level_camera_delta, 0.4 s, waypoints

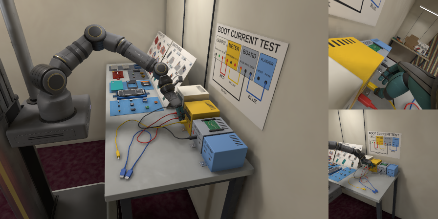R 80 468 772, 30 95 0, 22 -7 -97, 19, tips 12 24 105, 18 55 106, 3 55 106. Base. Camera 541, 1 49 87, 100 -2 0

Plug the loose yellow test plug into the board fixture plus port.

R425484458500542498501t500500500i500501500m500500500 B500500500
